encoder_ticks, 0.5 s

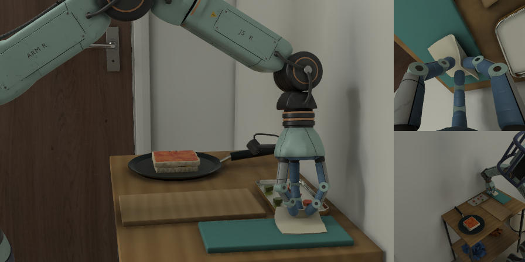R joints 7 38 72 -16 60 -21, 572 -132 42, -4 -25 -97, 92 36 -13, 15, tips 0 -16 147, 13 8 147, -13 8 146. Torso joints 152. Base. Camera 143 -1168 457, 21 95 -24, 98 -22 0
2123,2479,2871,1871,2729,1813,15,0,-16,147,13,8,147,-13,8,146,152,0,0,2048

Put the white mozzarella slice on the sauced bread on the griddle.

2123,2472,2861,1854,2750,1816,0,0,-6,147,6,3,147,-6,3,147,152,0,0,2048
